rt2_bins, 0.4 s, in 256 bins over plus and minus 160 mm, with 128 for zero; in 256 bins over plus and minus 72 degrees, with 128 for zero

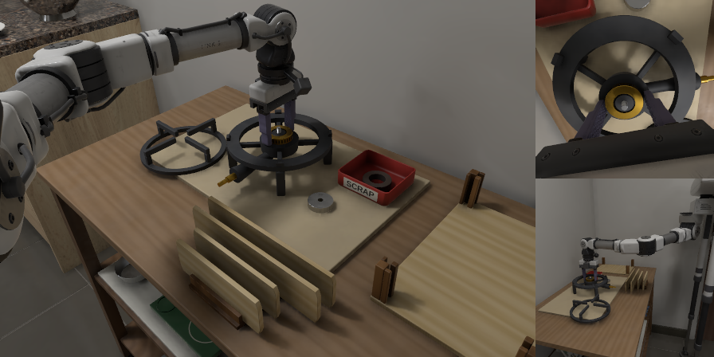R 825 217 856, 0 0 -100, -100 -4 0, 63. Base. Camera 242 -353 1329, 56 59 -59, 70 -71 -5

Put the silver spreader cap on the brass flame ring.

0 128 128 141 129 128 128 107 128 128 128
